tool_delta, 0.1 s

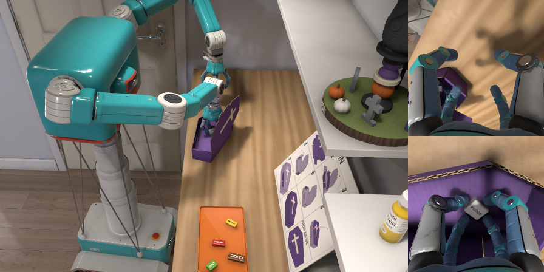R 41 980 1151, 0 100 0, 89 0 46, 34, tips 0 -23 124, 23 0 123, 0 24 124, -23 0 123. L 55 879 1332, 2 100 0, 12 0 99, 70, tips 0 42 123, 41 0 124, 0 -42 123, -42 0 123. Base. Camera 998, 0 66 75, 100 -1 0

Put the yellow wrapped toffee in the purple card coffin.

R500500486500500500501t500500500i500500500m500500500r501500500 L500500500500500500501i500500500m500500500r500500500 B500500500
